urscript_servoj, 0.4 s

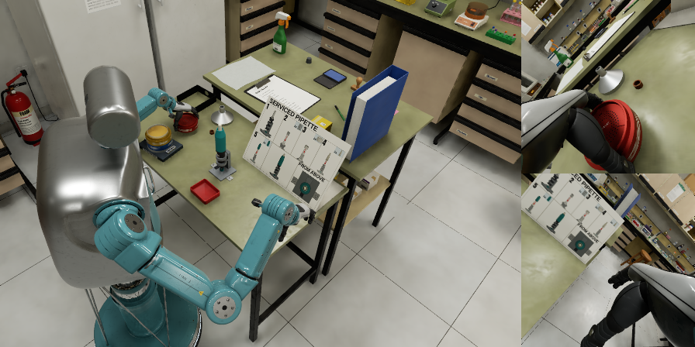R joints 50 32 -28 106 44 -89 14, 550 -198 207, 0 0 -100, 92 39 0, 96, tips 15 -12 123, 21 106 124, 4 106 125. L joints -10 36 40 93 41 -61 -4, 354 621 36, 3 2 -100, -90 -44 -3, 96, tips 16 11 122, 21 -110 120, 4 -108 125. Torso joints 312. Base. Camera 169 -858 1226, 25 65 -72, 95 -32 4
servoj([0.8741, 0.5563, -0.4892, 1.8451, 0.7597, -1.5561, 0.2429]) # right
rq_move(0) # right
set_thumb([0.015, -0.012, 0.123]) # right
set_index([0.021, 0.106, 0.124]) # right
set_middle([0.004, 0.106, 0.125]) # right
servoj([-0.1726, 0.6201, 0.7004, 1.6265, 0.7150, -1.0729, -0.0698]) # left
rq_move(0) # left
set_thumb([0.016, 0.011, 0.122]) # left
set_index([0.021, -0.110, 0.120]) # left
set_middle([0.004, -0.108, 0.125]) # left
set_torso([0.312])
set_base([0.000, 0.000, 0.0000])

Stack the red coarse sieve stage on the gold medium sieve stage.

servoj([0.8734, 0.5566, -0.4891, 1.8448, 0.7597, -1.5553, 0.2426]) # right
servoj([-0.3275, 0.7006, 0.9071, 1.8311, 0.9703, -1.2739, -0.1762]) # left
rq_move(16) # left
set_thumb([0.015, -0.007, 0.125]) # left
set_index([0.021, -0.100, 0.124]) # left
set_middle([0.005, -0.093, 0.126]) # left
set_base([0.000, 0.000, -0.0001])
